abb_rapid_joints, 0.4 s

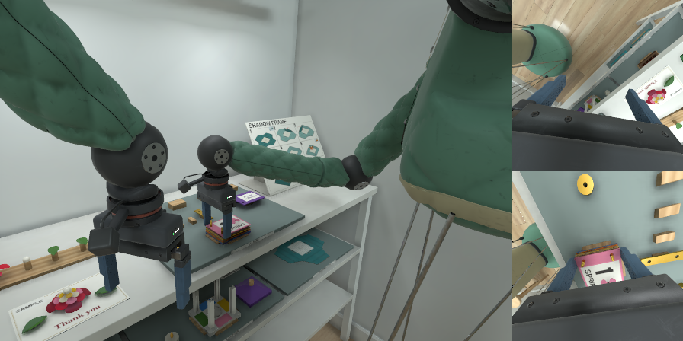R joints 33 18 -60 108 39 -107 167, 597 57 46, 0 0 -100, 98 -18 0, 80. L joints -52 126 6 139 60 -41 13, 432 374 136, 0 0 -100, 93 36 0, 110. Torso joints 871. Base. Camera 93 570 442, 56 -77 -31, -80 -60 3
T_ROB_R: MoveAbsJ [33.3,18.3,-59.9,107.7,39.0,-106.6,166.6], vmax, fine, tool0;
T_ROB_R: g_MoveTo 79.7;
T_ROB_L: MoveAbsJ [-52.4,125.6,6.1,138.9,60.1,-41.2,13.5], vmax, fine, tool0;
T_ROB_L: g_MoveTo 110.0;
Set_torso [870.8];
Set_base [0.0,0.0,0.0];

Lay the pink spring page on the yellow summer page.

T_ROB_R: MoveAbsJ [33.4,18.3,-59.9,107.7,39.1,-106.8,166.6], vmax, fine, tool0;
T_ROB_R: g_MoveTo 96.6;
